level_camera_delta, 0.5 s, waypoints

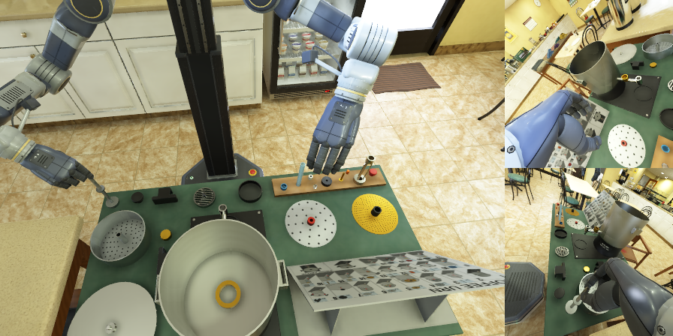R -465 587 409, 11 97 23, 90 1 -44, 0, tips 15 37 125, 16 58 126, 7 44 65, -10 42 58, -22 41 53. L 144 464 371, 0 100 0, 48 0 88, 50, tips 15 -15 124, 21 -79 125, 4 -80 125, -12 -80 122, -27 -82 109. Base. Camera 807, -1 81 59, 100 2 0

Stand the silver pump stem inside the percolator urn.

R605360425499535500500t501507498i501494498m500500500r500500500l501499501 L500500500500500500499t500500500i500500500m500500500r500501500l500500500 B500500500
